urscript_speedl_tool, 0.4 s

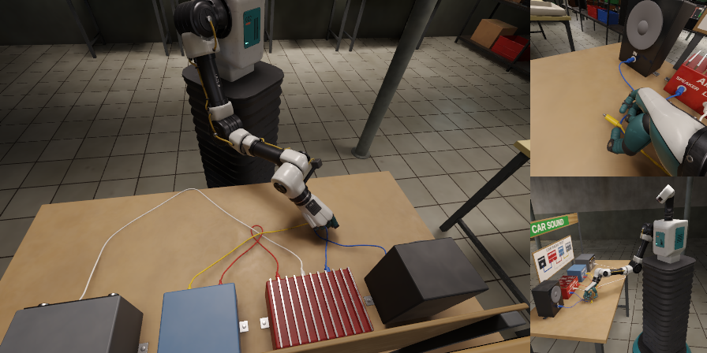R 224 696 451, 35 90 27, 61 0 -79, 18, tips 17 23 106, 17 70 108, 6 43 74, -10 40 66, -22 39 59. Base. Camera 716, 3 74 67, 100 -3 0

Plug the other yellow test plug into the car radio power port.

speedl(in_tool([-0.016, 0.003, 0.052, 0.01, 0.00, 0.01]), a=5)
rq_move(224)
set_thumb([0.000, -0.001, -0.001])
set_index([0.001, -0.014, 0.000])
set_middle([0.000, 0.000, 0.000])
set_ring([0.000, 0.000, 0.000])
set_little([0.000, 0.000, 0.000])
set_base([0.000, 0.000, 0.000])
